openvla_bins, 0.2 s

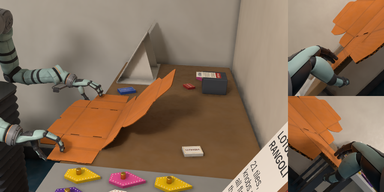R -287 179 1014, 57 77 28, 82 -51 -26, 55, tips 12 6 105, 17 73 105, 4 74 105. L -222 7 1435, 56 81 19, -80 46 39, 54, tips 13 -6 105, 18 -73 105, 4 -73 105. Base. Camera 556, 2 -92 -38

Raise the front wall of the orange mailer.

112 126 132 128 128 128 173 128 128 128 128 128 128 128 128 128 128 113 123 130 131 131 172 128 128 128 128 128 128 128 128 128 128 128 128
